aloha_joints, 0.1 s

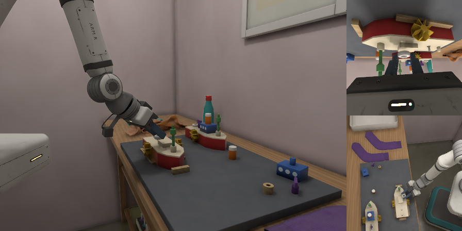R joints -20 28 139 -34 -36 10, 497 235 115, 51 53 -67, -72 69 0, 28. Torso joints 510. Camera 612 -436 290, -10 98 -17, 100 9 -2
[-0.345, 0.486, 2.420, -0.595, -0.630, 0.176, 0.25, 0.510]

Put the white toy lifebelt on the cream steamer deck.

[-0.412, 0.500, 2.362, -0.769, -0.612, 0.261, 0.00, 0.510]
